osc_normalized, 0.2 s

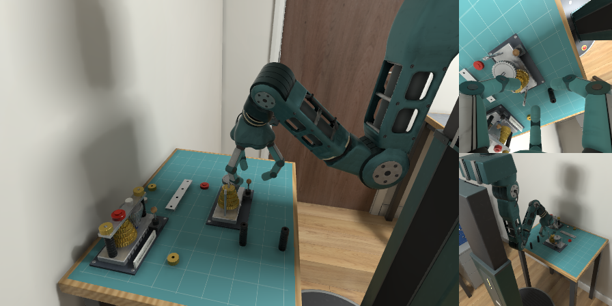R 334 -24 125, 0 -1 -100, -49 87 0, 56, tips 0 -36 142, 31 18 142, -32 18 142. Base. Camera 287 497 461, 16 -87 -47, -98 -20 3

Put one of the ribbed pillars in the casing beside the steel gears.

[-0.203, 0.203, -0.089, 0.005, -0.006, 0.151, 0.24, 0.000, 0.000, 0.000, 0.000, 0.000, 0.000, 0.000, 0.000, 0.000, 0.000, 0.000, 0.000]
